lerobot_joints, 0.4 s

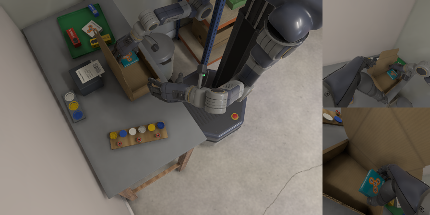R joints -1 -4 -3 112 -11 -72 1, 434 -215 895, 0 -18 -98, 100 0 0, 72, tips 15 4 125, 21 91 125, 4 91 125, -13 91 122, -28 88 109. L joints 0 15 12 119 57 -100 16, 399 60 1096, -21 -75 -62, -95 31 -4, 96, tips 15 12 123, 21 -106 124, 4 -106 125, -13 -107 122, -28 -104 102. Torso joints 664. Base. Camera 657 458 2026, -18 -31 -93, -85 53 -1
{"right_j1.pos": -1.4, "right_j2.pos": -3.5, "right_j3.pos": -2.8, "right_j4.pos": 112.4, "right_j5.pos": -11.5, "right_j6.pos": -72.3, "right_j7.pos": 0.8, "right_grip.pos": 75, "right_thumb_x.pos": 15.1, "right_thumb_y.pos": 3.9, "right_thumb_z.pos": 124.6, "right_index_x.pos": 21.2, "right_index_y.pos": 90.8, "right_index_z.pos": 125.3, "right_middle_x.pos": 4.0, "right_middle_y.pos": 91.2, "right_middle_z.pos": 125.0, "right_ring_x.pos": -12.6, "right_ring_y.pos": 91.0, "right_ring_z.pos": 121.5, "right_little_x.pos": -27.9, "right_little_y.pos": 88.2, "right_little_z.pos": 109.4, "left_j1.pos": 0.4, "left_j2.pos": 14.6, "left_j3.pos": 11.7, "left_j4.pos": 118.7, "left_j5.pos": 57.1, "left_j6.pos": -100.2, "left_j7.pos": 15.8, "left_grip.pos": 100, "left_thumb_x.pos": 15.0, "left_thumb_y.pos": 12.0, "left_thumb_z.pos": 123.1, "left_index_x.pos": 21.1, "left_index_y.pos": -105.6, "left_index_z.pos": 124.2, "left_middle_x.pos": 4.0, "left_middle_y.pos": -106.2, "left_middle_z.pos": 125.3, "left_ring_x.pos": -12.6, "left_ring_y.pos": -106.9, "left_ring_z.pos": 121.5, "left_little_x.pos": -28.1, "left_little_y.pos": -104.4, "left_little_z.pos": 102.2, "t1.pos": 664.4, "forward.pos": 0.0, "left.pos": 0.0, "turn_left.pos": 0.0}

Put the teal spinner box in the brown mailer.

{"right_j1.pos": -1.8, "right_j2.pos": -7.9, "right_j3.pos": -3.2, "right_j4.pos": 102.5, "right_j5.pos": -14.4, "right_j6.pos": -58.0, "right_j7.pos": 4.1, "right_grip.pos": 60, "right_thumb_x.pos": 14.7, "right_thumb_y.pos": 14.9, "right_thumb_z.pos": 124.7, "right_index_x.pos": 21.1, "right_index_y.pos": 84.7, "right_index_z.pos": 125.5, "right_middle_x.pos": 4.0, "right_middle_y.pos": 88.8, "right_middle_z.pos": 124.9, "right_ring_x.pos": -12.4, "right_ring_y.pos": 89.6, "right_ring_z.pos": 121.7, "right_little_x.pos": -27.9, "right_little_y.pos": 88.2, "right_little_z.pos": 109.3, "left_j1.pos": 0.4, "left_j2.pos": 14.6, "left_j3.pos": 11.7, "left_j4.pos": 118.7, "left_j5.pos": 57.1, "left_j6.pos": -100.2, "left_j7.pos": 15.7, "left_grip.pos": 100, "left_thumb_x.pos": 15.0, "left_thumb_y.pos": 11.9, "left_thumb_z.pos": 123.1, "left_index_x.pos": 21.1, "left_index_y.pos": -105.6, "left_index_z.pos": 124.2, "left_middle_x.pos": 4.0, "left_middle_y.pos": -106.2, "left_middle_z.pos": 125.3, "left_ring_x.pos": -12.6, "left_ring_y.pos": -106.9, "left_ring_z.pos": 121.5, "left_little_x.pos": -28.2, "left_little_y.pos": -104.4, "left_little_z.pos": 102.2, "t1.pos": 664.4, "forward.pos": 0.0, "left.pos": 0.0, "turn_left.pos": 0.0}
